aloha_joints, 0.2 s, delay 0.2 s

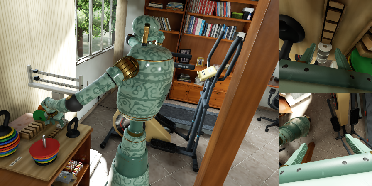R joints 101 25 72 114 34 121 -4, 84 -598 465, 0 0 -100, 0 -100 0, 110. L joints 44 37 -62 61 99 -71 -50, 486 269 71, 6 -34 -94, 99 15 1, 56. Torso joints 528. Base. Camera -352 1074 853, 29 -87 -41, -92 -37 12
[0.764, 0.641, -1.088, 1.059, 1.723, -1.238, -0.868, 0.51, 1.769, 0.445, 1.261, 1.995, 0.601, 2.116, -0.066, 1.00, 0.528, 0.000, 0.000, 0.000]

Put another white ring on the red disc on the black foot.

[0.755, 0.599, -1.085, 0.992, 1.710, -1.212, -0.911, 0.51, 1.769, 0.445, 1.261, 1.995, 0.601, 2.116, -0.066, 1.00, 0.528, 0.000, 0.000, 0.000]
